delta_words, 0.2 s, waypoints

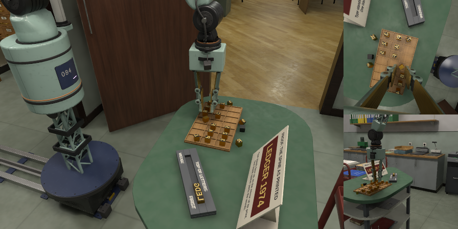R 107 559 859, 0 100 -1, -96 1 26, 30. Camera 647, -3 57 82, 100 6 0

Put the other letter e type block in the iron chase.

R right 12 down 9 away 55 tipaway 1 cw 4
